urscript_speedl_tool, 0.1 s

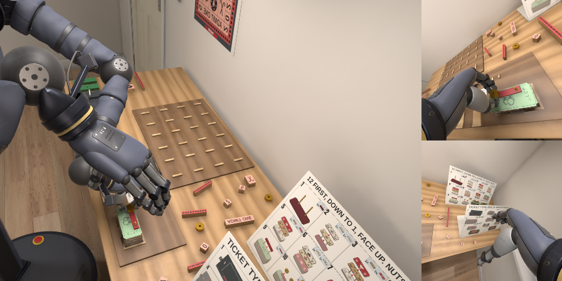R -94 416 363, 0 100 0, 98 0 -18, 96, tips 15 -12 123, 21 106 124, 4 106 125, -13 107 122, -28 104 102. L -165 806 639, 0 100 0, -78 0 -62, 18, tips 16 -29 124, 24 -63 126, 6 -62 125, -10 -42 61, -21 -40 55. Base. Camera 882, 6 64 77, 100 -10 0

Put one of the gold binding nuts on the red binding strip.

speedl(in_tool([0.000, 0.000, 0.000, 0.00, 0.00, 0.00]), a=5) # right
rq_move(0) # right
set_thumb([0.000, 0.000, 0.000]) # right
set_index([0.000, 0.000, 0.000]) # right
set_middle([0.000, 0.000, 0.000]) # right
set_ring([0.000, 0.000, 0.000]) # right
set_little([0.000, 0.000, 0.000]) # right
speedl(in_tool([0.004, -0.002, 0.001, 0.01, 0.00, 1.92]), a=5) # left
rq_move(248) # left
set_thumb([0.000, 0.000, 0.000]) # left
set_index([0.000, 0.000, 0.000]) # left
set_middle([0.000, 0.000, 0.000]) # left
set_ring([0.000, 0.000, 0.000]) # left
set_little([0.000, 0.000, 0.000]) # left
set_base([0.000, 0.000, 0.00])
